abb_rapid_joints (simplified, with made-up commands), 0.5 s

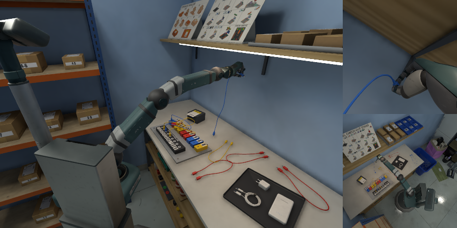R joints 44 43 42 6 9, 680 -573 486, 63 -48 -61, 36 -52 77, 0, tips 16 36 124, 17 59 125, 7 45 63. Torso joints 603. Base. Camera -438 -438 742, 86 25 -45, 26 -96 -3
MoveAbsJ [44.1,43.5,41.7,6.3,8.9], v10, fine, tool0;
g_MoveTo 0.4;
Set_thumb [16.3,36.5,124.1];
Set_index [17.0,58.9,124.6];
Set_middle [6.8,44.8,62.9];
Set_torso [603.0];
Set_base [0.0,0.0,0.0];

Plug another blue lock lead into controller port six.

MoveAbsJ [44.5,43.3,42.6,5.4,16.9], v10, fine, tool0;
g_MoveTo 0.0;
Set_thumb [18.9,50.8,118.9];
Set_index [18.0,45.9,120.6];
Set_middle [6.8,44.8,63.0];
